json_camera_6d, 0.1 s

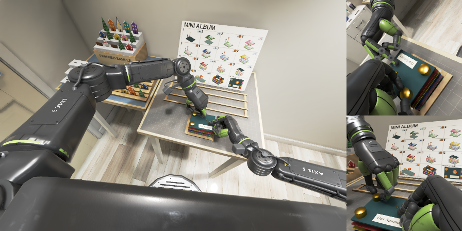R 164 38 555, -61 0 79, 25 -95 19, 0, tips 21 44 80, 17 50 125, 6 44 74, -10 40 66, -22 39 60. L 99 -9 595, 0 55 83, -79 -51 34, 5, tips 18 -34 106, 18 -65 108, 6 -43 73, -10 -40 65, -21 -39 59. Base. Head 5 57. Camera 548, 0 -55 -84
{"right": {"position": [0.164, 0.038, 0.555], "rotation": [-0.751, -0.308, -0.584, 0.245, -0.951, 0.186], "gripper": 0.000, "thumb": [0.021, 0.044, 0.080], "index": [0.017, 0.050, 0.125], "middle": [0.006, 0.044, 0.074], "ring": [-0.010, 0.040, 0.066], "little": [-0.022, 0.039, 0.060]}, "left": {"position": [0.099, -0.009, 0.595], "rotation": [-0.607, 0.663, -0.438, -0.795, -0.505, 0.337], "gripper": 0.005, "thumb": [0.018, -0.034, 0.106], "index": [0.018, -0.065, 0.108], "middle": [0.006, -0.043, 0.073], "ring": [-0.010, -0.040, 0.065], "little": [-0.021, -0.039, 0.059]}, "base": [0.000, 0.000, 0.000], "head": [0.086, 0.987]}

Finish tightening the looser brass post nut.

{"right": {"position": [0.164, 0.039, 0.557], "rotation": [-0.752, -0.311, -0.581, 0.246, -0.950, 0.191], "gripper": 0.000, "thumb": [0.021, 0.044, 0.080], "index": [0.015, 0.055, 0.126], "middle": [0.006, 0.044, 0.074], "ring": [-0.010, 0.040, 0.066], "little": [-0.022, 0.039, 0.060]}, "left": {"position": [0.099, -0.008, 0.596], "rotation": [-0.688, 0.605, -0.401, -0.726, -0.573, 0.380], "gripper": 0.000, "thumb": [0.019, -0.041, 0.102], "index": [0.020, -0.055, 0.103], "middle": [0.006, -0.043, 0.070], "ring": [-0.010, -0.040, 0.062], "little": [-0.020, -0.040, 0.056]}, "base": [0.000, 0.000, 0.000], "head": [0.086, 0.987]}
